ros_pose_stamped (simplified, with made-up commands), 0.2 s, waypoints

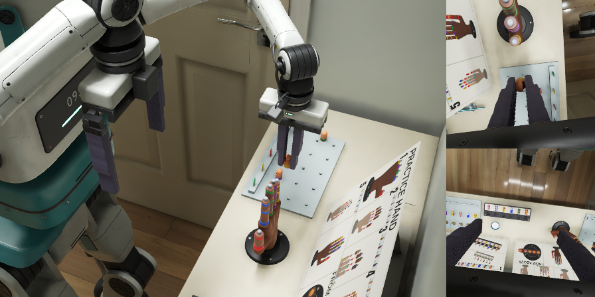R 360 -139 477, 0 0 -100, 0 100 0, 128. L 497 216 180, 0 0 -100, -100 -1 0, 15. Base. Camera 729 -650 1094, -29 65 -70, 92 40 -1
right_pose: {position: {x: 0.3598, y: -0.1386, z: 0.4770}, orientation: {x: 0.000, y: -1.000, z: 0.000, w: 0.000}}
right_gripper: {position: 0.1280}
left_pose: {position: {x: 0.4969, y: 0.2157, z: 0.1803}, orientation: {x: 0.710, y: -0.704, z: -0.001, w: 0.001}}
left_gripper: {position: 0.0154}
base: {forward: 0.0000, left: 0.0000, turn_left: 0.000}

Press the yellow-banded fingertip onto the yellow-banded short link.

right_pose: {position: {x: 0.3599, y: -0.1388, z: 0.4769}, orientation: {x: 0.000, y: -1.000, z: 0.000, w: 0.000}}
left_pose: {position: {x: 0.4967, y: 0.1768, z: 0.2102}, orientation: {x: 0.712, y: -0.702, z: 0.000, w: 0.000}}
left_gripper: {position: 0.0000}
